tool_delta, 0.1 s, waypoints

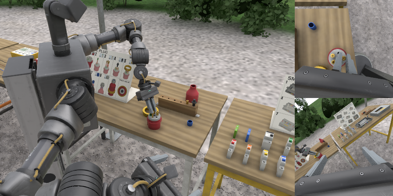R 79 488 407, 63 41 66, 62 25 -75, 110. L 28 705 1010, 31 89 -35, -75 0 -66, 12. Base. Camera 1684, 0 53 85, 100 0 0

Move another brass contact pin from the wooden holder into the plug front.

R500500500 L488500522500501499497 B500500499
